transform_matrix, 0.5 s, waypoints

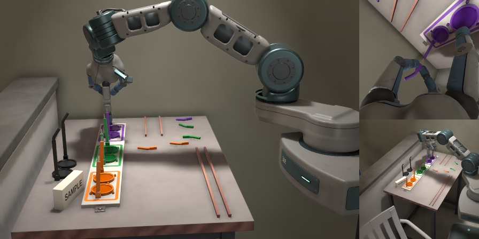R 547 -505 127, -11 -61 -79, 99 -14 -3, 5, tips 0 -12 157, 110 0 149, 0 12 158, -110 0 150. Base. Camera 657 936 494, -22 -93 -31, -97 23 0
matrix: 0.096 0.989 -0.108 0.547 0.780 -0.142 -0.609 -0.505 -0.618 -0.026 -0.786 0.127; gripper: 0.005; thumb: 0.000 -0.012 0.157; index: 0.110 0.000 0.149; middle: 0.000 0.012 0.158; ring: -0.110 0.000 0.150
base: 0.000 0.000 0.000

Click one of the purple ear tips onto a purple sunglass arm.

matrix: 0.117 0.990 -0.081 0.548 0.797 -0.142 -0.587 -0.506 -0.592 0.004 -0.806 0.122; gripper: 0.000; thumb: 0.000 -0.009 0.155; middle: 0.000 0.007 0.156; ring: -0.109 0.000 0.150
